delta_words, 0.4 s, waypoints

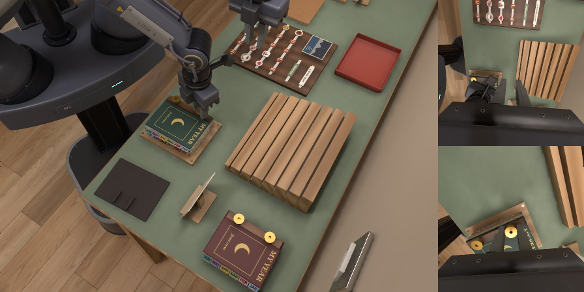R -58 775 544, 0 100 -1, 61 0 -79, 22. L 74 564 585, 1 100 0, 85 -1 -53, 18. Base. Camera 1654, -1 87 49, 100 1 0

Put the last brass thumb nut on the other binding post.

R near 1 ccw 1 open 10 L right 0 tipaway 0 B500500500
